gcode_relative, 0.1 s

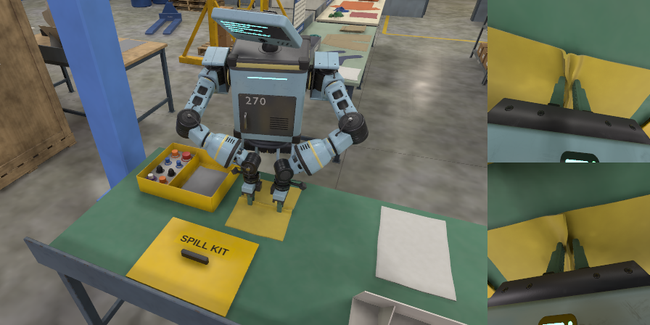R 395 -26 16, 0 0 -100, -98 18 0, 17. L 420 105 16, -1 -1 -100, 98 -19 -1, 16. Base. Camera 1432 128 996, -79 -14 -59, -17 99 -1

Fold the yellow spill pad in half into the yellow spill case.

T1 G91 G1 X0.3 Y0.1 Z0.4 A-0.2 B0.1 C0.0 S10.3
T2 G91 G1 X0.0 Y0.0 Z-0.4 A0.1 B-0.2 C0.0 S9.8
